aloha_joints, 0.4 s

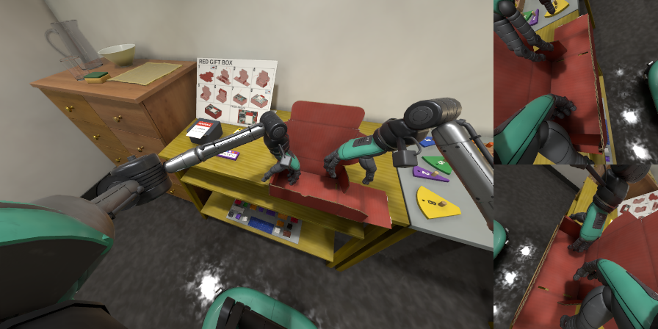R joints 57 26 -36 95 60 -95 -34, 534 -102 829, -1 -24 -97, 25 94 -23, 74, tips 15 7 124, 21 86 126, 4 106 125, -12 107 122, -28 104 102. L joints 64 32 -60 93 62 -83 -11, 512 92 755, -17 32 -93, -45 81 37, 89, tips 15 5 124, 21 -99 125, 4 -98 125, -13 -99 121, -28 -98 105. Torso joints 179. Base. Camera 166 33 1222, 60 30 -74, 37 -92 -8
[1.118, 0.562, -1.042, 1.623, 1.074, -1.450, -0.191, 0.93, 0.015, 0.005, 0.124, 0.021, -0.099, 0.125, 0.004, -0.098, 0.125, -0.013, -0.099, 0.121, -0.028, -0.098, 0.105, 0.990, 0.452, -0.631, 1.659, 1.040, -1.660, -0.593, 0.77, 0.015, 0.007, 0.124, 0.021, 0.086, 0.126, 0.004, 0.106, 0.125, -0.012, 0.107, 0.122, -0.028, 0.104, 0.102, 0.179, 0.000, 0.000, 0.000]

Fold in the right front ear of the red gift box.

[1.121, 0.543, -1.061, 1.591, 1.061, -1.462, -0.191, 1.00, 0.015, 0.004, 0.124, 0.021, -0.111, 0.121, 0.003, -0.105, 0.125, -0.013, -0.098, 0.121, -0.028, -0.099, 0.105, 0.844, 0.544, -0.486, 1.794, 1.076, -1.627, -0.355, 0.76, 0.015, 0.008, 0.124, 0.021, 0.086, 0.125, 0.004, 0.102, 0.125, -0.012, 0.107, 0.122, -0.028, 0.104, 0.103, 0.179, 0.000, 0.000, 0.000]
